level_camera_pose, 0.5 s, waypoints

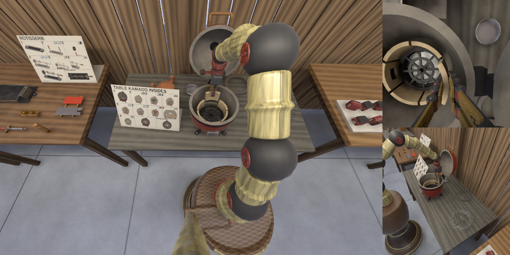R 140 734 615, 0 100 1, 3 -1 100, 11. Base. Camera 940, 0 89 45, 100 0 0
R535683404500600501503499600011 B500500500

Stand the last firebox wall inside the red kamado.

R535699404500600500503500600000
